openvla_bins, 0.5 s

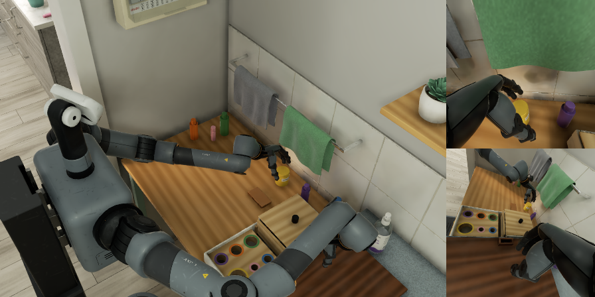R 280 299 1266, -11 82 56, -2 -56 83, 30, tips 17 23 124, 26 70 125, 6 70 125, -15 70 121. L 218 74 1708, 44 77 46, -45 63 -63, 77, tips 16 0 124, 28 -93 125, 6 -93 125, -13 -40 66. Base. Camera 1354, 0 -72 -70

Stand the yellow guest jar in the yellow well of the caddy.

128 128 128 128 128 128 80 128 128 128 128 128 128 128 128 128 128 128 128 131 118 144 125 123 119 204 128 128 128 128 128 128 128 128 128 128 128 128 128 128 128
